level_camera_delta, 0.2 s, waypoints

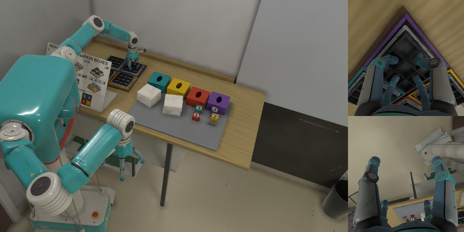R -108 887 638, 0 100 0, -10 0 99, 126, tips 0 -73 124, 73 0 123, 0 73 123, -72 0 123. L -176 1172 1649, 1 100 0, 95 -1 -32, 46, tips 0 30 123, 30 0 124, 0 -30 123, -30 0 124. Base. Camera 2023, 7 70 71, 100 -9 0

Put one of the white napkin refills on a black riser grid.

R500500500500500500499t500500500i500500500m500499500r500500500 L500488500500500500501t500500500i500500500m500499500r500500500 B500500500
